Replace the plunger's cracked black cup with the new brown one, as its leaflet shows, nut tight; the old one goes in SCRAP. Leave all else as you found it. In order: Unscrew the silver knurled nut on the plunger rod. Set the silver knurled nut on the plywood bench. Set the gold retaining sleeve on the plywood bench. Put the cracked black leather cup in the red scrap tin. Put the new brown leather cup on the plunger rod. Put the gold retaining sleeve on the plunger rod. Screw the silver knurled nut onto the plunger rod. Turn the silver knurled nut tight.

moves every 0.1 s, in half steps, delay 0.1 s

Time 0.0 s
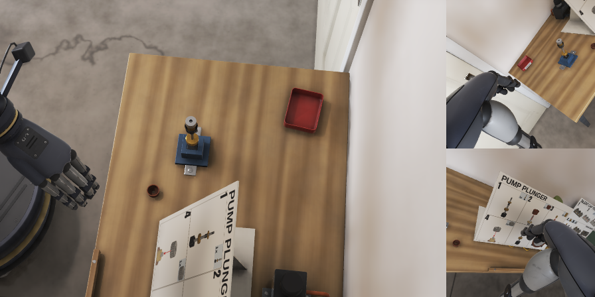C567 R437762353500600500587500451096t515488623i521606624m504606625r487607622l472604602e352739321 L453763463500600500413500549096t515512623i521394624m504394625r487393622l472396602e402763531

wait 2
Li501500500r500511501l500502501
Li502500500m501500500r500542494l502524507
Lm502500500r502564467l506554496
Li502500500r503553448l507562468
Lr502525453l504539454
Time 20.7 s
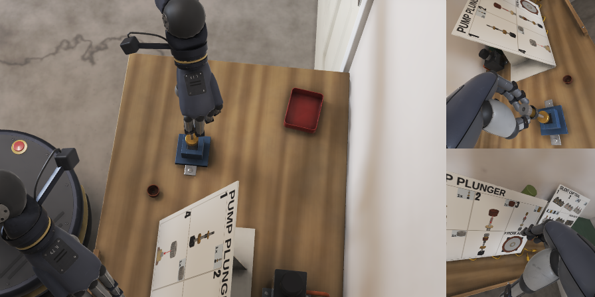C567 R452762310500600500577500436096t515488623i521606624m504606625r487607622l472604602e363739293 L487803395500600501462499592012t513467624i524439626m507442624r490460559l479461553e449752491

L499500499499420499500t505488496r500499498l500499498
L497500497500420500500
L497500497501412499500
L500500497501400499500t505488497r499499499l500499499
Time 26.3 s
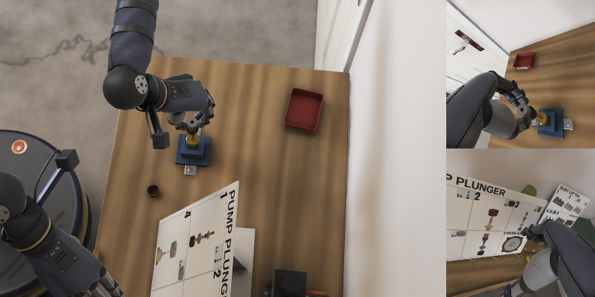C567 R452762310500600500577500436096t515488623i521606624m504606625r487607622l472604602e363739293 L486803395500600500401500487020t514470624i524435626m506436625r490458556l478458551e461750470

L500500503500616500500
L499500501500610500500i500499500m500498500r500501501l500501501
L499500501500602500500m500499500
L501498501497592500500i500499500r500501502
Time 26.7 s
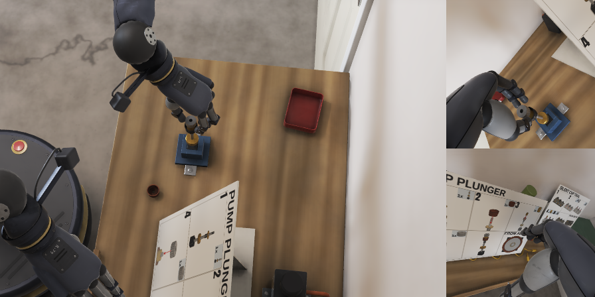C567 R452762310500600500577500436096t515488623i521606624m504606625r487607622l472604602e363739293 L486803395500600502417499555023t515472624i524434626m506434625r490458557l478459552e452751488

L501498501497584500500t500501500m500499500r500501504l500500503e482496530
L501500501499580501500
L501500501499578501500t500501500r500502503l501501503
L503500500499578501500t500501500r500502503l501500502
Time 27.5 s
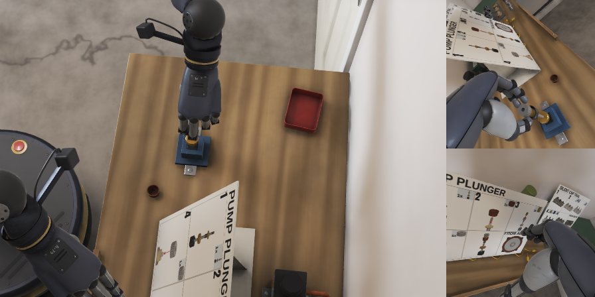C567 R452762310500600500577500436096t515488623i521606624m504606625r487607622l472604602e363738293 L487803395500600501527499596021t515471624i524435626m507435625r490460566l479460559e454752483

L500500497499610501500t500497500
L499500499499592501500i500504500
L499498499500548500500t500501500i500499500m500501500
L499500501503492500500t500496499i499502499m500502499r500500499l500500499
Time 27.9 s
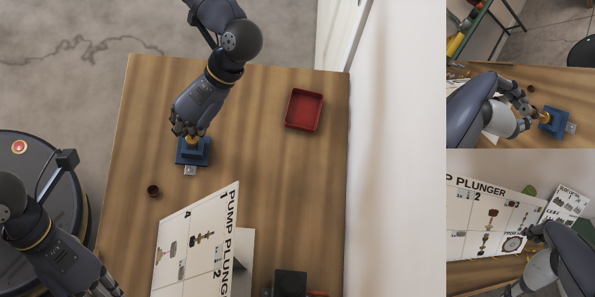C567 R452763310500600500577500436096t515488623i521606624m504606625r487607622l472604602e363738293 L487803395500600499578501563017t515470624i524437626m506439625r490460566l479460560e461754469

L498500504503434500500t501491497i499505498m500504498r500500497l500500497e480490556
L498500504501400499500t501487496i499507498m499505497
L498498504500394497500r500500497l501500497
L499498501499400499500i499508498m500504499r500500497l501499498
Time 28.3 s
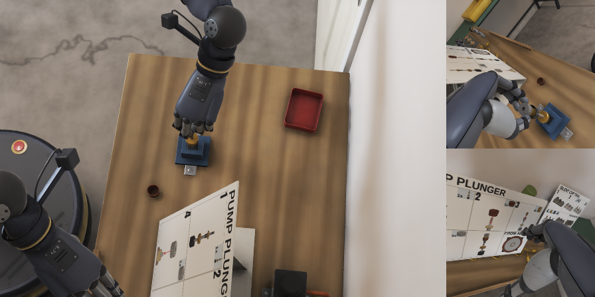C567 R452762310500600500577500436096t515488623i521606624m504606625r487607622l472604602e363739293 L487803396500600501526499596012t514467623i524438625m506442623r490460563l479460557e454753483

L497498497499410499500t503490498l501499498
L497498497499418499500m500503500r500500497l500500498
L499498499499422499500t504489497r500500497l500500498
L497500500499422499500
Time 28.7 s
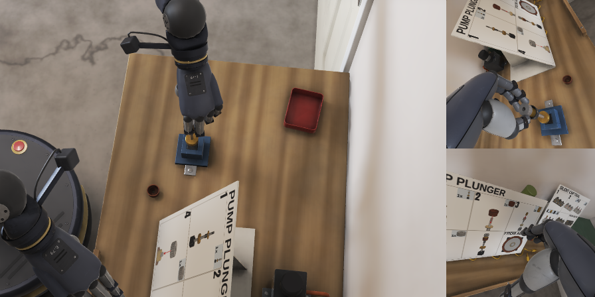C567 R452762310500600500577500436096t515488623i521606624m504606625r487607622l472604602e363739293 L487803395500600501464499593011t514467624i524438625m506443624r490460560l479460554e449752491

L499500499499422499500t504488497i498509498m500504499r500499498l500499498
L499500499500420500500e513496485
L497500497500414500500
L500500497501406499500r499499499l500499498
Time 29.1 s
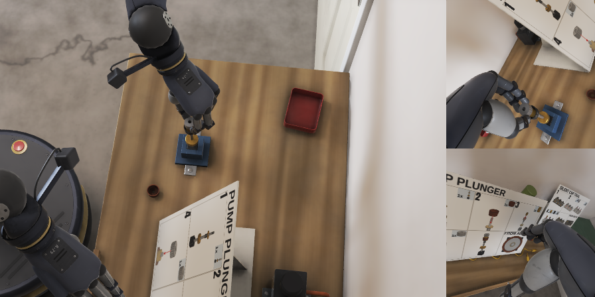C567 R452762310500600500577500436096t515488623i521606624m504606625r487607622l472604602e363739293 L486803395500600500417500555011t514467624i524438626m506444624r490459558l478459552e451751489

L500500497503398500500t504491498i499507498m500501499
L500500497501390501500t504494498i499506498m500500499
L500500497501384499500t504496499i499505498m500499500r500498499l500500501
L499500496503384500500t504497499i499504498r500499501l501501502e538500390
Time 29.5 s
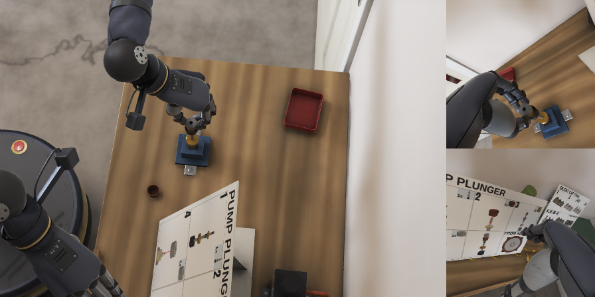C567 R452762310500600500577500436096t515488623i521606624m504606625r487607622l472604602e363739293 L487803395500600499403500477012t514468624i524439626m506443624r490458557l478458551e460753471

L499500496503414500500t504494499i499505499r500500502
L499500499504460499500t504490497i499507498m500502499r500500501
R500498500 L499500499t504486496i498508498m500504499
Lr500499498l500499499
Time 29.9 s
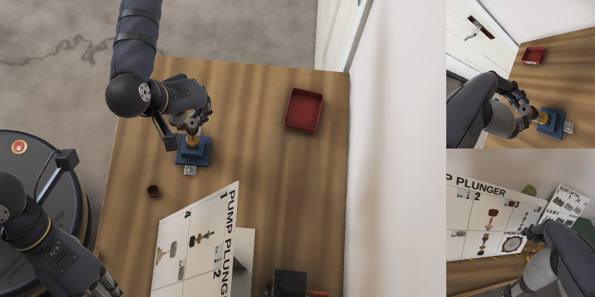C567 R452762310500600500577500436096t515488623i521606624m504606625r487607622l472604602e363739293 L486803395501600500419501441012t514468624i524438626m506443624r490458558l479459553e463753460

Lt504488497i498509497
Lt502494499i500504499m500501499r500500499e501488499
L500500497500498500500t500501500i501500500m500499500r500501501l500501501
L500500500499526501500t500502500i500498500m500498500l500501501e493482525
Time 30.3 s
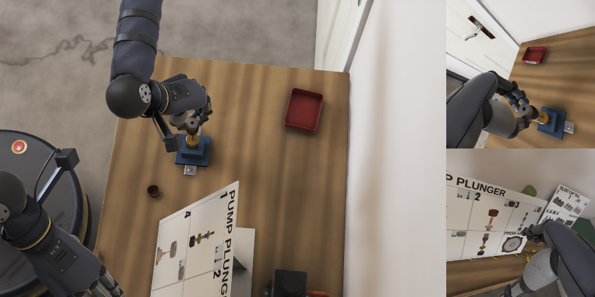C567 R452762310500600500577500436096t515488623i521606624m504606625r487607622l472604602e363739293 L487803395501600500419501441013t514468624i524438626m506442624r490458557l478458552e463751460

L501502501500576503500t500503500i500497500m500497500r500500501
L500502503500608500500t500504500i500496500m500496500
L497500503500616500500t500505500i500496500m500492500r500500502l501500502
L499498501499612501500t501503500m500492500r500502503l500500503
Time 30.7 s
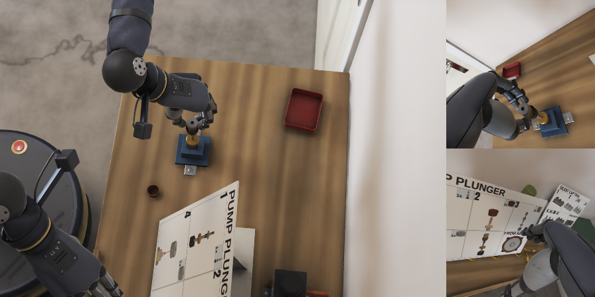C567 R452762310500600500577500436096t515488623i521606624m504606625r487607622l472604602e363739293 L486803395500600501400500507022t514472624i524434626m506438625r490458558l478459553e457750477

R500500500 L500498500499604501500m500495500r500503504l501502505
L499500501497598500500r500502504
L501500501497588500500r500500502
L503498503499580501500r500500502l500500502
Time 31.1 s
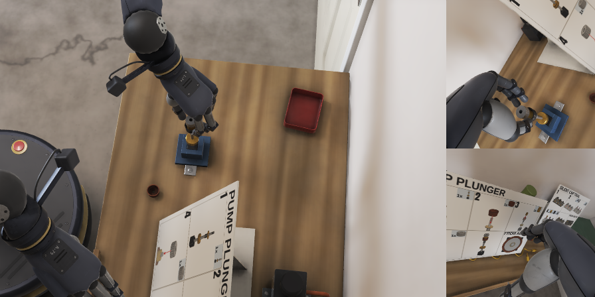C567 R452762310500600500577500436096t515488623i521606624m504606625r487607622l472604602e363739293 L486803395500600501431499573026t515474624i524432626m506433625r490461563l479461558e450751491

L501498501499578501500r500500502
L501500501499578501500m500500501r500500502
L501500499499578501500
L501500499499580501500i500502499r500499501e521500470
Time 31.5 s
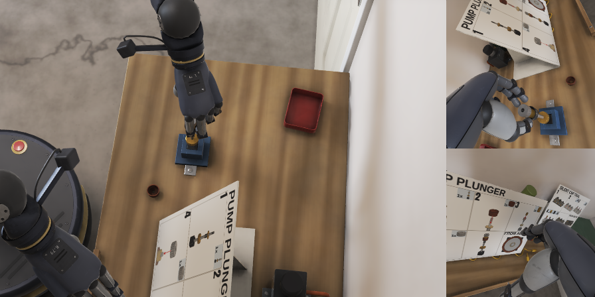C567 R452762310500600500577500436096t515488623i521606624m504606625r487607622l472604602e363739293 L487803395500600501483499599026t515474624i524432626m506432625r490461565l479461559e450751490

L501500499500588500500t500495499i499505499m500501499r500499500
L500500500500596500500t500496500i500505500m500505500r500499501
L499500499500604500500t500496500i500504500
L500498497499610501500i500504500
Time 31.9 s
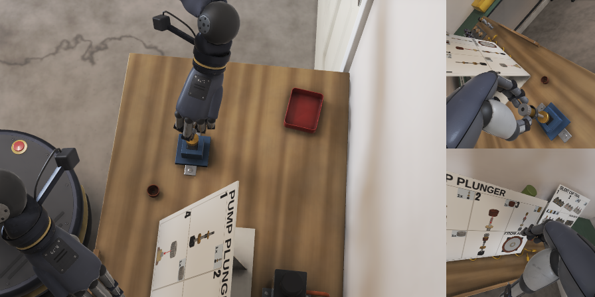C567 R452762310500600500577500436096t515488623i521606624m504606625r487607622l472604602e363738293 L487803395500600500552499585019t515470624i524437626m506436625r490460566l479461559e457753478

L499500499499578501500t500497500i500503500m500504500
L500500500500528500500t500499500i500501500m500501500
L500500503503466500500t500494499i499503499m500503499r500500498l500500499
L498500504503414500500t501490497i499505498m500504498r500500497l501500497
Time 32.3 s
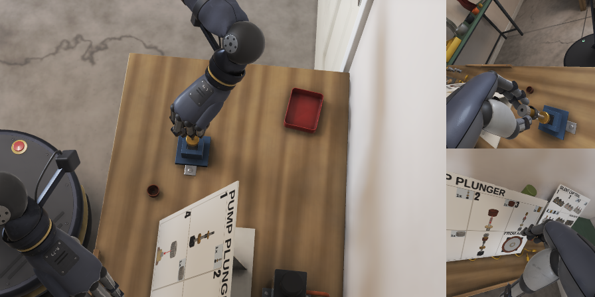C567 R452763310500600500577500436096t515488623i521606624m504606625r487607622l472604602e363738293 L487803395500600500570500571016t515469624i524439626m506438625r490459566l479461559e460754472

L498500504501396499500t501488496i499506498m500505497
L499500501500398497500m500506497r500500497
L499498499499404499500t502488496i499507498m500507497r500500497l501500498
L499498499499412499500m500507498l500500498
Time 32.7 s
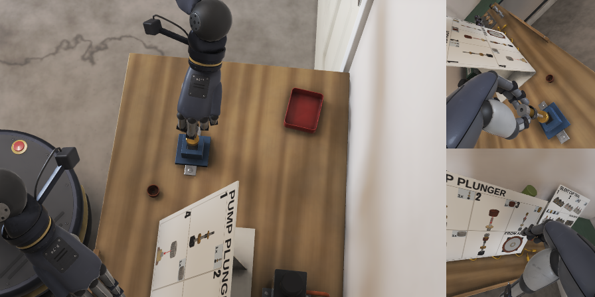C567 R452762310500600500577500436096t515488623i521606624m504606625r487607622l472604602e363738293 L487803395500600501502499600013t514467623i524440625m506439625r490460562l479461556e452753488

L499498499499420499500r500500497l500500498
L497498500499422499500t503488497r500500497l500500498
L497498500500420500500
Re501500501 L499498499500420500500r500499497l500499498e506494492
